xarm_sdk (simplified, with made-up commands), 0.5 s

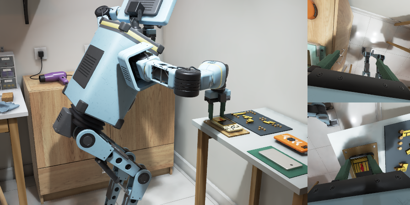R 361 -420 39, 0 0 -100, 100 -1 0, 51. L 353 310 243, 0 0 -100, 0 -100 0, 110. Base. Camera -549 -1665 590, 41 86 -31, 90 -43 0
right.set_servo_cartesian([361.3, -419.9, 39.4, 179.9, -0.3, 89.6])
right.set_gripper_position(391)
left.set_servo_cartesian([353.4, 310.0, 243.0, -180.0, 0.0, 0.1])
left.set_gripper_position(850)
base.move(0.0, 0.0, 0.0)

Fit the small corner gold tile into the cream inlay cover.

right.set_servo_cartesian([378.0, -429.2, 57.5, 179.8, -0.3, 88.6])
left.set_servo_cartesian([353.6, 309.8, 243.0, -180.0, 0.0, 0.1])
base.move(0.1, -0.1, 0.0)
